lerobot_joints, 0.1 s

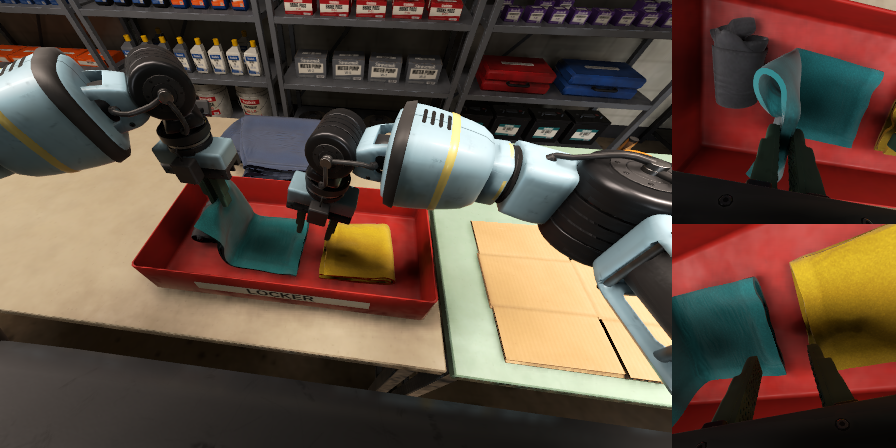R joints 109 5 -89 84 -95 77 82, 482 88 917, 2 21 -98, -6 -98 -21, 46. L joints 109 52 -80 105 -91 96 50, 493 267 972, 0 -1 -100, -5 -100 1, 10. Torso joints 427. Base. Head 7 52. Camera 178 9 1329, 62 7 -78, 12 -99 0
{"right_j1.pos": 108.6, "right_j2.pos": 5.1, "right_j3.pos": -89.4, "right_j4.pos": 84.0, "right_j5.pos": -94.5, "right_j6.pos": 77.2, "right_j7.pos": 82.2, "right_grip.pos": 41, "left_j1.pos": 109.4, "left_j2.pos": 51.9, "left_j3.pos": -79.9, "left_j4.pos": 105.5, "left_j5.pos": -90.9, "left_j6.pos": 96.2, "left_j7.pos": 50.5, "left_grip.pos": 9, "t1.pos": 426.6, "forward.pos": 0.0, "left.pos": 0.0, "turn_left.pos": 0.0, "pan.pos": 6.9, "tilt.pos": 51.7}

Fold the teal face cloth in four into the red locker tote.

{"right_j1.pos": 110.9, "right_j2.pos": 9.5, "right_j3.pos": -88.8, "right_j4.pos": 88.1, "right_j5.pos": -91.7, "right_j6.pos": 78.8, "right_j7.pos": 81.9, "right_grip.pos": 42, "left_j1.pos": 109.8, "left_j2.pos": 50.5, "left_j3.pos": -80.7, "left_j4.pos": 105.8, "left_j5.pos": -92.3, "left_j6.pos": 97.1, "left_j7.pos": 52.0, "left_grip.pos": 5, "t1.pos": 426.7, "forward.pos": 0.1, "left.pos": -0.1, "turn_left.pos": 0.0, "pan.pos": 6.9, "tilt.pos": 51.7}
